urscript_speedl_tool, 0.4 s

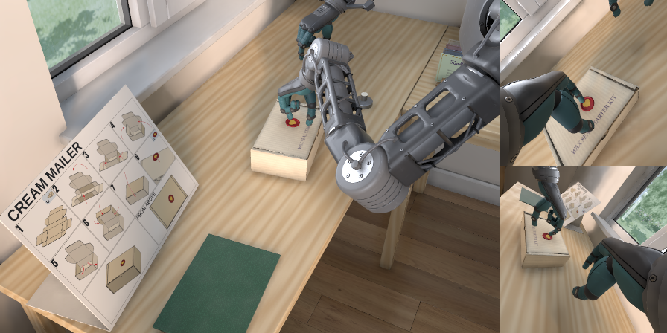R 151 721 1293, -18 98 -12, -83 -21 -51, 28, tips 15 17 124, 15 76 125, 6 44 74, -10 41 66. L 106 776 1073, 9 99 -8, 75 -13 -65, 27, tips 15 -17 124, 15 -76 125, 6 -43 71, -10 -42 62. Base. Camera 873, -2 66 75, 100 2 0

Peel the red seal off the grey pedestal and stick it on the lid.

speedl(in_tool([0.000, 0.000, 0.000, 0.00, 0.00, 0.00]), a=5) # right
rq_move(182) # right
set_thumb([0.000, 0.000, 0.000]) # right
set_index([0.000, 0.000, 0.000]) # right
set_middle([0.000, 0.000, 0.000]) # right
set_ring([0.000, 0.000, 0.000]) # right
speedl(in_tool([-0.001, 0.008, 0.038, -0.06, -0.01, 0.00]), a=5) # left
rq_move(181) # left
set_thumb([0.000, 0.000, 0.000]) # left
set_index([0.000, 0.000, 0.000]) # left
set_middle([0.000, 0.000, 0.004]) # left
set_ring([0.000, 0.000, 0.003]) # left
set_base([0.000, 0.000, 0.000])
